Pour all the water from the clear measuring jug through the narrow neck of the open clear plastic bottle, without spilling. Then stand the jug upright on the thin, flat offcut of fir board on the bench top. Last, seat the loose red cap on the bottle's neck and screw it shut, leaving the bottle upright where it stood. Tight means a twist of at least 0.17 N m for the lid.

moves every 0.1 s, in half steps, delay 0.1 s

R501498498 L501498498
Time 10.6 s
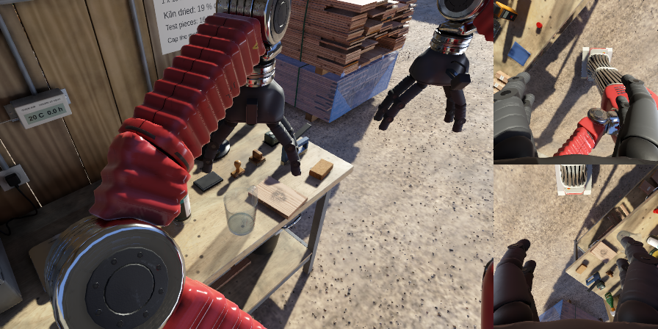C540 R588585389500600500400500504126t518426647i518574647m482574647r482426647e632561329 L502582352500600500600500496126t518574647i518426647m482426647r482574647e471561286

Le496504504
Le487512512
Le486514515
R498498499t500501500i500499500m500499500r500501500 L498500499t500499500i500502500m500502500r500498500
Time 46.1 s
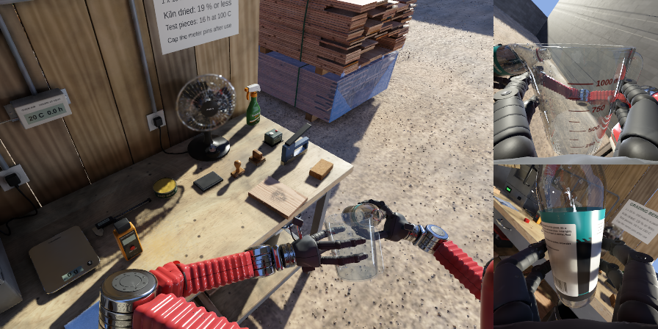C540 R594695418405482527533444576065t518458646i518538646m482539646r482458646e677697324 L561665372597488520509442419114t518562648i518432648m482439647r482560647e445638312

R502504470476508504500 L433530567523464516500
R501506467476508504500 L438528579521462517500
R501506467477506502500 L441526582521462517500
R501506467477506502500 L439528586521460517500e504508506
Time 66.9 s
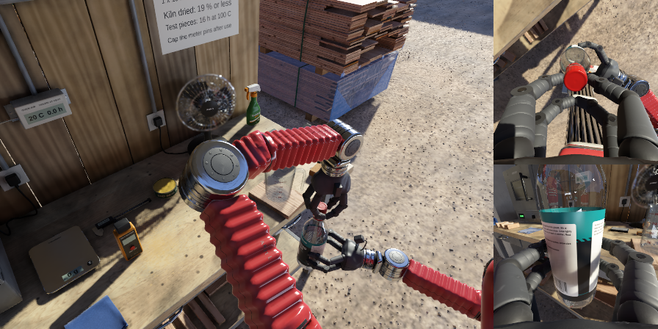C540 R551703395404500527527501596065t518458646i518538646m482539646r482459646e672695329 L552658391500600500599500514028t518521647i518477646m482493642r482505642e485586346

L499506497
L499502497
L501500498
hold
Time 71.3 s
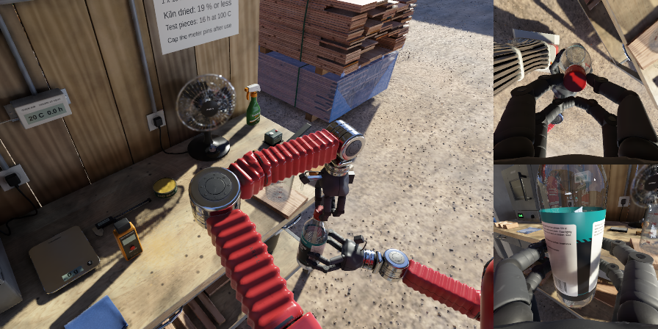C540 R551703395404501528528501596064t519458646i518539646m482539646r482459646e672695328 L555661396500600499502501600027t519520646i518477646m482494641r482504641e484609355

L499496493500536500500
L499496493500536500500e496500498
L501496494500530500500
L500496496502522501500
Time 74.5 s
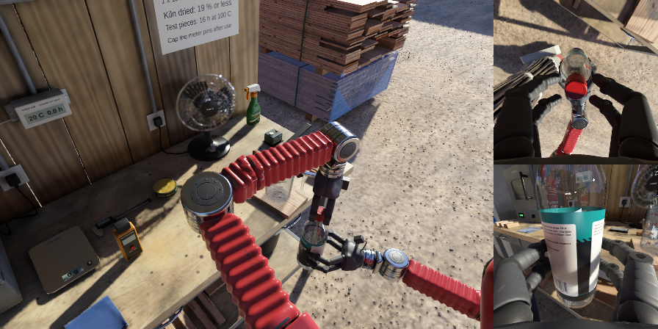C540 R551703395404501527527500596064t518458646i518538646m482539646r482459646e672695329 L551661395500600500534500594045t519530647i518470647m482470647r482530647e481611354

hold
hold
Lt500496500i500504500m500503500r500497500
L501498498t500495500i500505500m500505500r500495500
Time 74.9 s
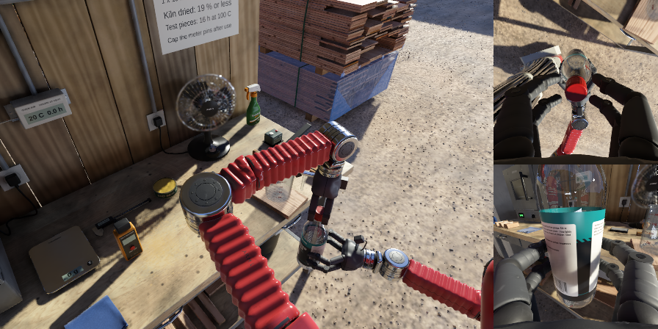C540 R551703395404501527527500596064t518458646i518538646m482539646r482459646e672695329 L551661395500600500535500594045t519530647i518470647m482470647r482530647e480611354

Lt500495500i500505500
Lt500495500i500505500m500505500r500495500
Lt500495500i500505500m500505500r500495500
Lt500495500i500505500m500505500r500495500
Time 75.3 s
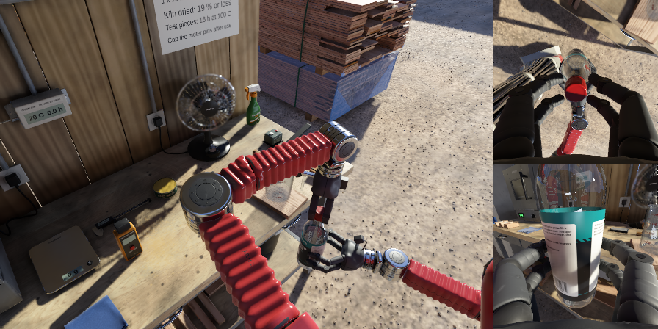C540 R551703395404501527527500596064t518458646i518538646m482539646r482459646e672695329 L551661395500600500534500594032t519524647i518476647m482476646r482524646e481611354

Lt500495500i500505500m500505500r500495500
Lt500495500i500505500m500505500r500495500
Lt500495500i500505500m500505500r500495500
Lt500495500i500505500m500505500r500495500
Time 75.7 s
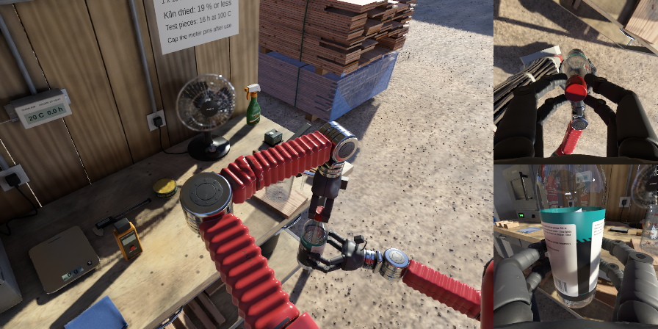C540 R551703395404501527527500596064t518458646i518538646m482539646r482459646e672695329 L551661395500600500534500594022t519518647i518481647m482481646r482519646e481611354

Lt500495500i500505500m500505500r500495500
Lt499495500i500505500m500505500r500495500
Lt499500500i500505500m500500499r500500499
R501496498499500502500 Lt500494498i500508497m500509497r500491497
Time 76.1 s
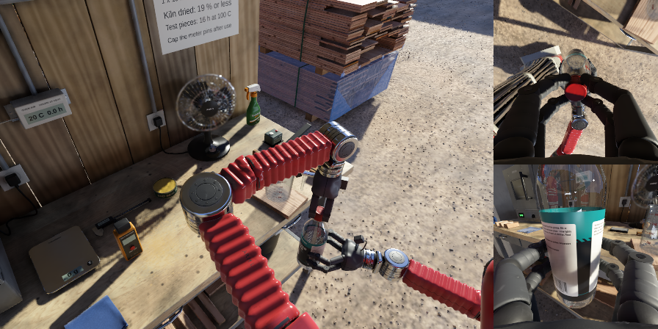C540 R551703395404501527527500596064t518458646i518538646m482539646r482459646e672695329 L551661395500600500535500594012t519513647i518485647m482484647r482515647e481611354

Lt500484492i500522489m500524489r500477489
Lt500476487i500531481m500533482r500466481
Lt500482491i500525487m500526487r500473486
hold
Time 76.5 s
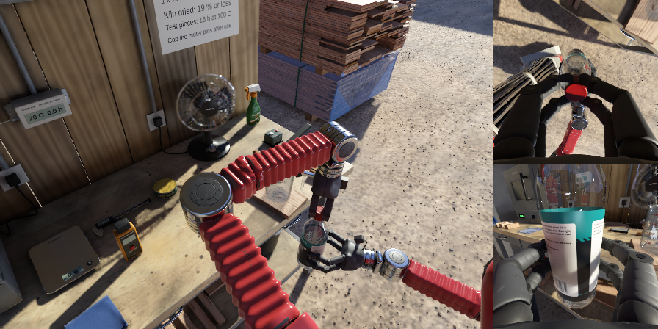C540 R551703395404500527527501596064t518458646i518538646m482539646r482459646e672695328 L551662395500600500534500594006t519511646i518489646m482488646r482513646e481611354

hold
hold
hold
hold
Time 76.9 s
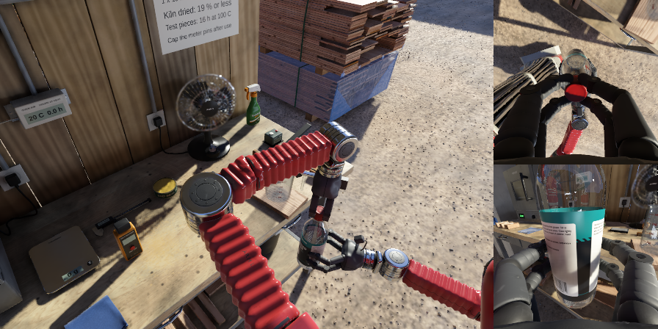C540 R551703395404500527527501596064t518458646i518538646m482539646r482459646e672695328 L551662395500600500535500594005t520510645i518489645m482488646r482513646e481611354

hold
hold
hold
hold
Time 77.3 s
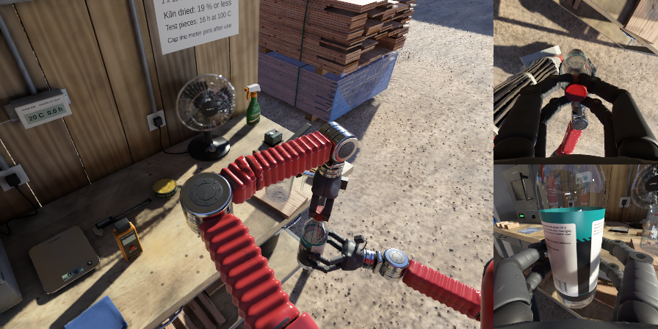C540 R551703395404500527527501596064t518458646i518538646m482539646r482459646e672695328 L551662395500600500535500594005t520510645i518489645m482488646r482513646e481611354

L501496498500504500500
L501496498500514500500
L499496497500522500500
L499496497500526500500t498484492i500526486m500526486r500472485e500498500
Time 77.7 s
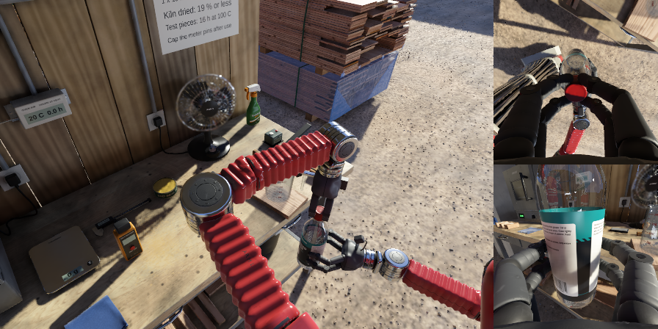C540 R552703395404500527527501596064t518458646i518538646m482539646r482459646e672695328 L551662395500600500539500592005t520509645i518488646m482488646r482513646e481611354

L499496497500526500500t498481490i500529483m500529483r500469483
L501494498500526500500t498479488i500532480m500530481r500467480
R499498497 L501496498500524500500t498478487i500534479m500531480r500466479
L501496498501520498500t497479487
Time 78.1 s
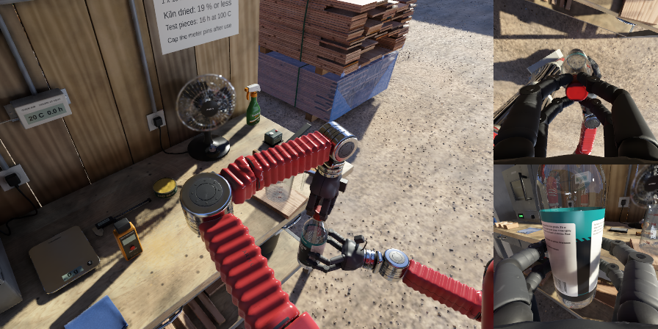C540 R551703395404500528528501596064t518458646i518538646m482539646r482459646e672695328 L551662395500600499557501582004t522508645i518488646m482492645r482512645e481612354

L501494498501516498500
hold
hold
hold
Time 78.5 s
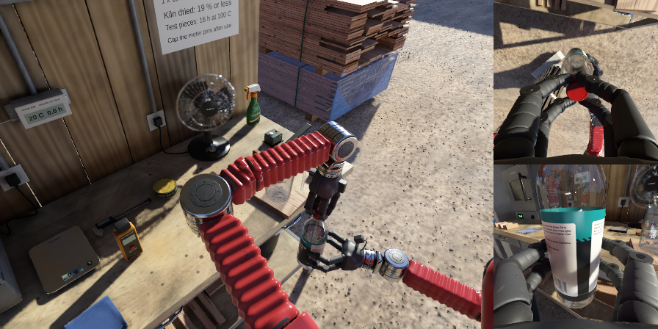C540 R551703396404500528528501596064t518458646i518538646m482539646r482459646e672695328 L551662395500600499564501577003t523507644i518488646m482494644r482512645e481612354

Lt497485491i500528484m500521486r500472484
Lt498508501i500501498m500495500r500499499
Lt496539504i500467503m500460504r500534503
L499496497502502501500t497544504i500454501m500448502r500546501
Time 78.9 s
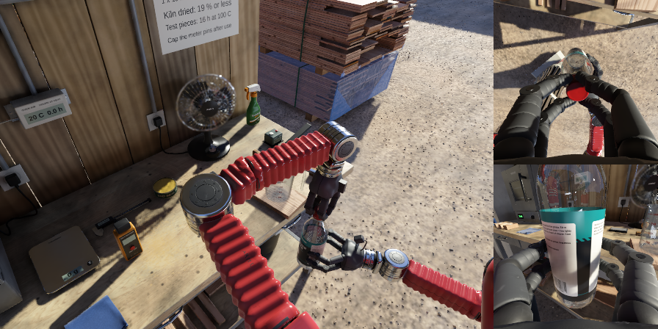C540 R551703395404500528528501596064t518458646i518538646m482539646r482458646e672695328 L551662395500600499564501577004t523507644i518488645m482494644r482512645e481612354

L499496497t496549499i500453499m500448499r500548498
Lt498523498i500475498m500474498r500525498
Lt499509499i500492499m500491499r500508499
Lt500499500m500501500
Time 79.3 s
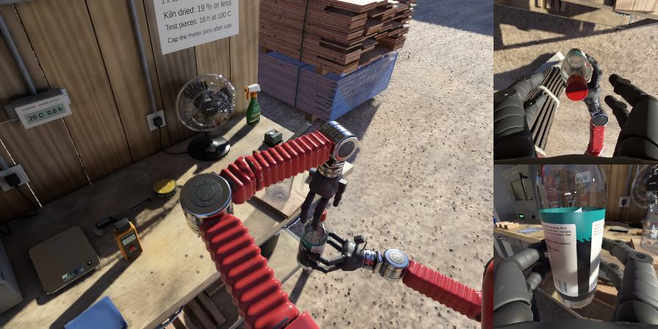C540 R551703395404500527527501596064t518458646i518538646m482539646r482459646e672695328 L551661395500600500564500577101t518559646i518442647m482441646r482559646e481612354

Li500501500
Lm500501500r500499500
hold
hold
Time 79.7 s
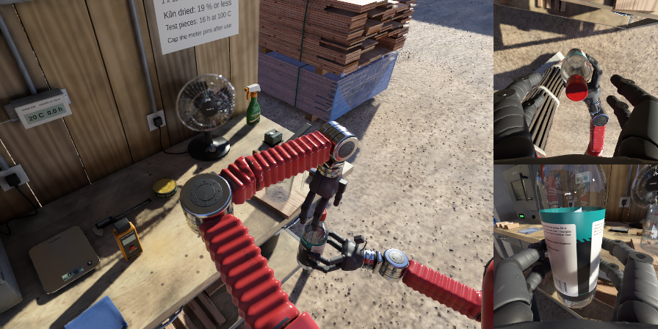C540 R551703395404500527527501596064t518458646i518538646m482539646r482459646e672695328 L551661395500600500564500576100t518558646i518442647m482442646r482559647e481612354

hold
hold
L499494497
L499486497
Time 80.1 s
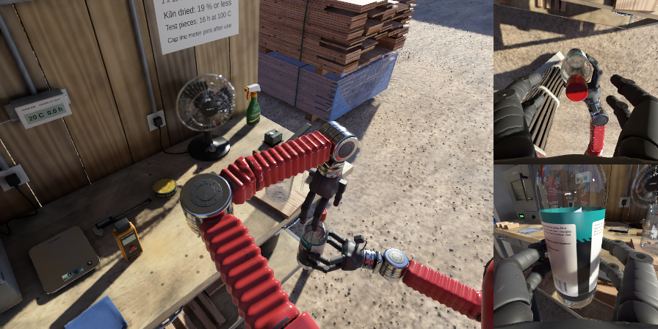C540 R551703395404500527527501596064t518458646i518538646m482539646r482459646e672695328 L551661395500600500564500576100t518558646i518442647m482442646r482558647e481612354

L501472498
L500460500503500499500
L493458510507496499500e497478492
L484464523516492499500e489476486
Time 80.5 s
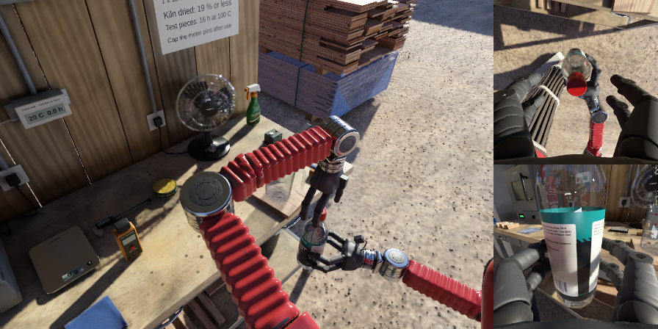C540 R551703395404500527527501596064t518458646i518538646m482539646r482459646e672695328 L551657395500600500564500576100t518558646i518442647m482442647r482558647e481610354

L471482539529486501500e478490482
L460502558540480500500
L449516571549478500500
L437522576558480500500
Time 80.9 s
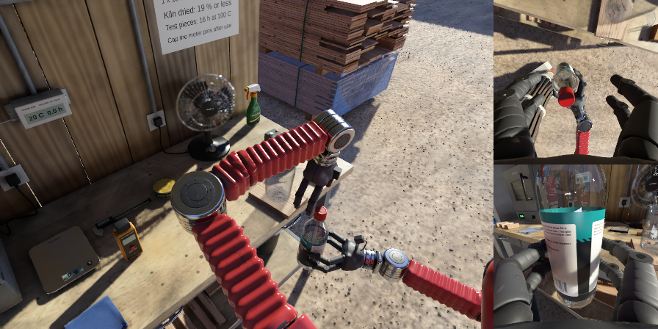C540 R551703395404500527527501596064t518458646i518538646m482539646r482459646e672696328 L545653405499598521556484581100t518558646i518442647m482442647r482558647e476608350

L432516573564484503500
L429506565565488504500
L429498556567494505500
L433490545568500507500
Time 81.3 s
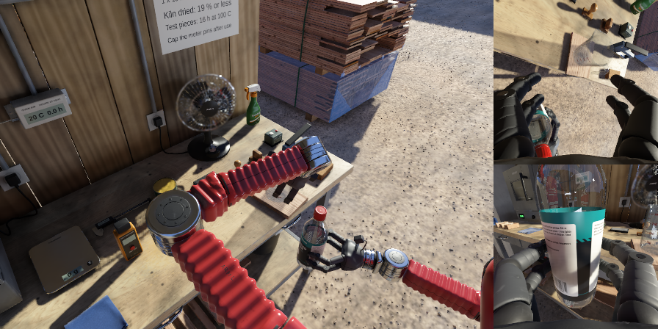C540 R551703395404500527527501596064t518458646i518538646m482539646r482459646e672696328 L530656422493579561546449572100t518558646i518442647m482442647r482558647e465614342

L442484527565508513500
L455482509562514515500
L466482496558518518500
L479486483552524522500
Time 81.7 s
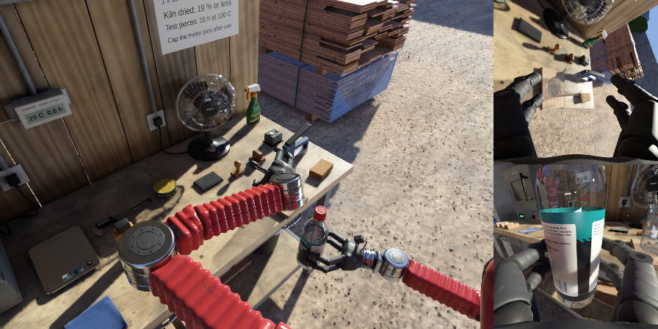C540 R551703395404500527527501596064t518458646i518538646m482539646r482459646e672696328 L516652430493536593556424533100t518558646i518442647m482442647r482558647e452626328

L490492470548530524500
L504502457545534527500
L513512448538536530500e472540435
L519522440535538533500e477538435
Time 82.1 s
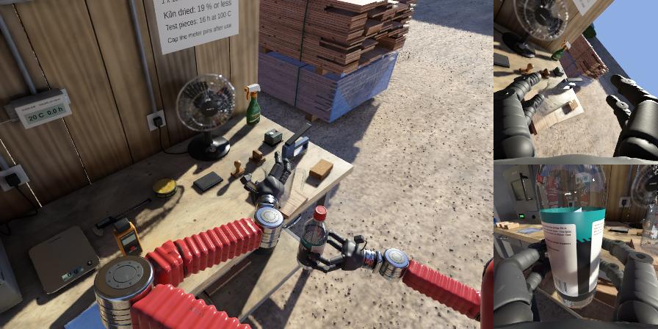C540 R551703395404500527527501596064t518458646i518538646m482539646r482459646e672696328 L516651423512503599573432493100t518558646i518442647m482442647r482558647e445634314

L522532433529536535500e479526438
L526538430527536536500
L530546428524538537500
L529552425520536537500
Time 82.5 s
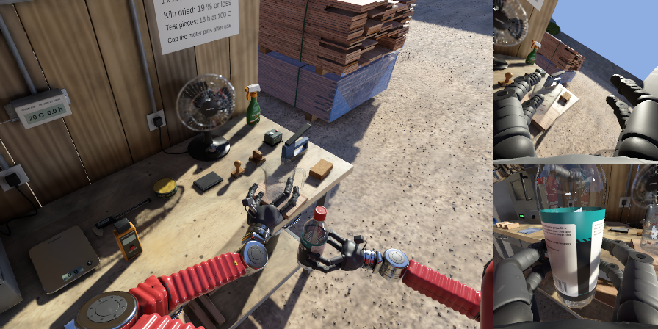C540 R551703395404500527527501596064t518458646i518538646m482539646r482459646e672696328 L521658411536490593581454463100t518558646i518442647m482442647r482558647e442637304

L529558420517536538500
L529562416517536538500
L529562425515532532500
L530558439512528529500
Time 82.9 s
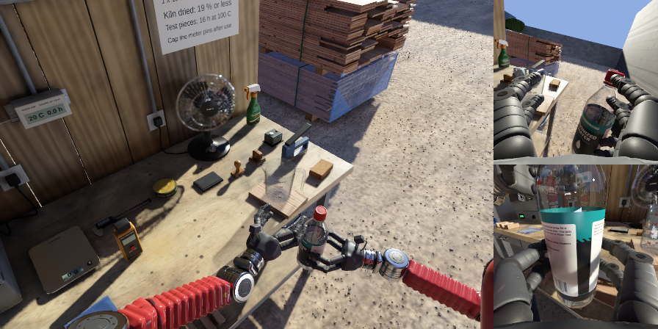C540 R551703395404500527527501596064t518458646i518538646m482539646r482459646e672696328 L529673391564494576575486435100t518558646i518442647m482442647r482558647e440637295

L534546468510522521500
L538538490506516514500
L542528514
L543518530501502503500
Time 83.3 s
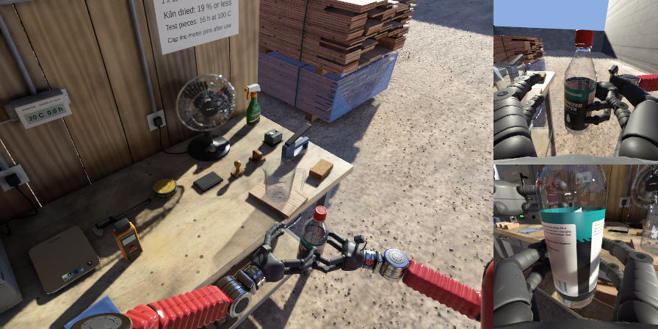C540 R551703395404500527527501596064t518458646i518538646m482539646r482459646e672696328 L537684385575499566566500425100t518558646i518442647m482442647r482558647e441641301

L541508534
L537504530e518518545
L529502521
L522498518
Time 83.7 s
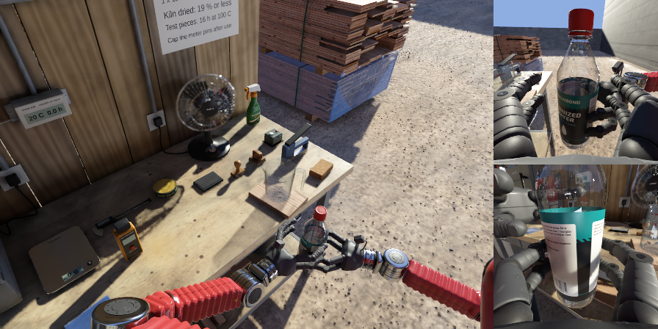C540 R551703395404500527527501596064t518458646i518538646m482539646r482459646e672696328 L546686392575499566566501425100t518558646i518442647m482442647r482558647e445646311

L514498512
L508496506
L504496502
hold
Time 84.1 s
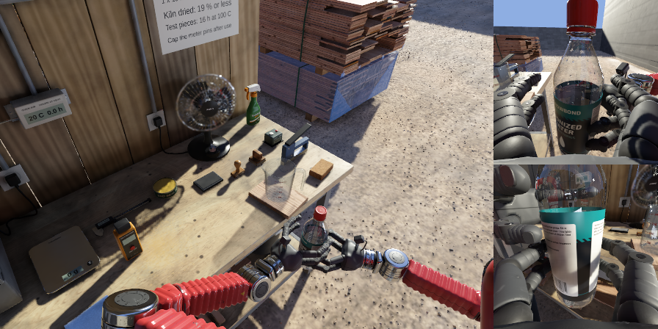C540 R551703395404500527527501596064t518458646i518538646m482539646r482459646e672696328 L548687395575500566566501425100t518558646i518442647m482442647r482558647e446647313

hold
L505500498t500499500i500501500m500502500r500499500
L508504497t500496500i500505500m500505500r500496500
Lt500492500i500508500m500508500r500492500
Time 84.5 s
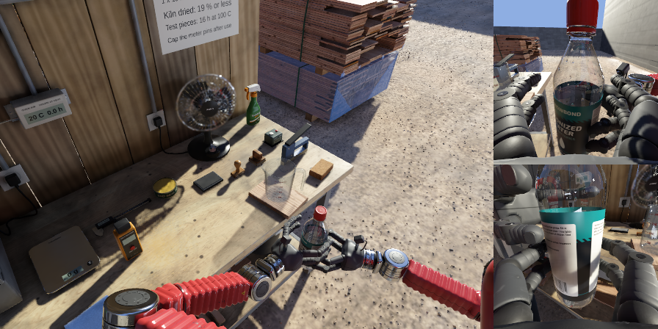C540 R551703395404500527527501596064t518458646i518538646m482539646r482459646e672696328 L549687395575500566566501425100t518558646i518442647m482442647r482558647e446647313

L501500498t500490500i500511500m500511500r500490500
Lt500491500i500511500m500512500r500488500
Lt500494500i500512500m500512500r500488500
Lt500495500i500512500m500512500r500488500
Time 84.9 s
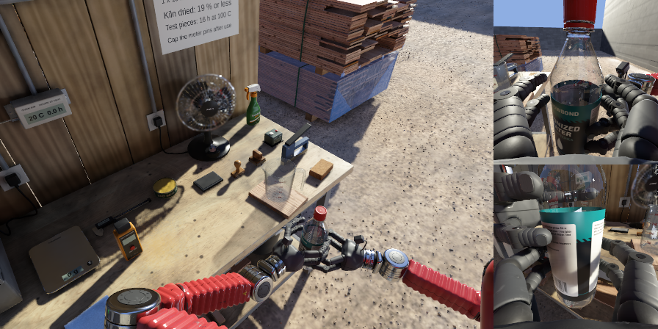C540 R551703395404500527527501596064t518458646i518538646m482539646r482459646e672696328 L550687395575500566566501425079t518548646i518452647m482453646r482548647e447648314

Lt500495500i500512500m500512500r500494500
Lt500499501i500499500m500499500r500501500
Lt500498500i500509499m500509499r500489499
Lt500491500i500519497m500519497r500478497
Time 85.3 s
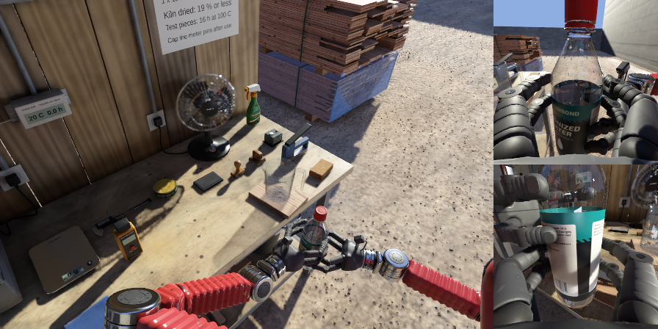C540 R551703395404500527527501596064t518458646i518538646m482538646r482459646e672696328 L550687395575500566566501425070t518545647i518459647m482458647r482544647e447648314

Lt500485498i500528494m500528494r500470494
Li500526494
Li500525495m500525495
hold
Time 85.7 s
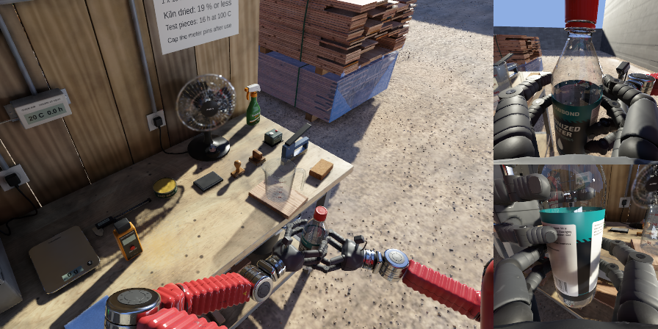C540 R551703395404500527527501596064t518458646i518538646m482538646r482459646e672696328 L550687395575500566566501425066t518543646i518461646m482461646r482543646e447648314

Rt500514499i500478497m500478496r500524496 Lr500472495
Rt500505500i500492500m500492500r500509500 Lm500525495
Rt500499500i500500501m500500501r500500501
Ri500501500m500501500r500499500
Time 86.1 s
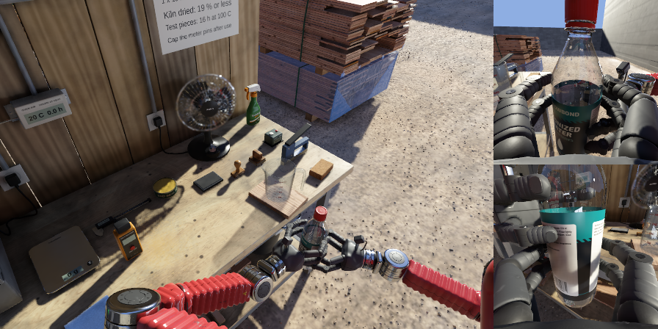C540 R551703395404500527527501596065t518457647i518538646m482539647r482458647e672696328 L550687395575500566566501425066t518543646i518461646m482461646r482542646e447648314

hold
Rt500500499i500500499m500500499r500500499
Rt500498500i500502500m500502500r500499500
Rt500494500i500508500m500508500r500495500
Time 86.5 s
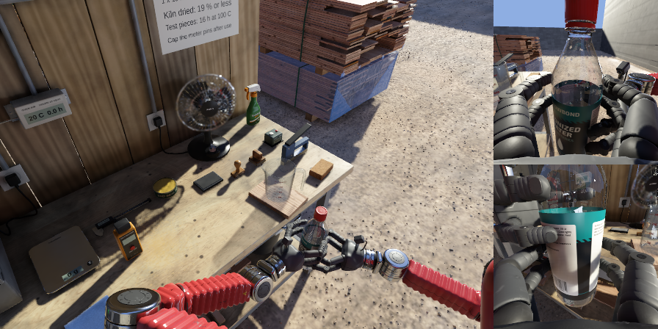C540 R551703395404500527527501596070t518455646i518541646m482541647r482455647e672696328 L550687395575500566566501425066t518543646i518461646m482461646r482542646e447648314

Rt500490500i500513500m500513500r500490500
Rt500489500i500513500m500513500r500488500
Ri500510500m500510500r500491500
Rt500497500r500496500
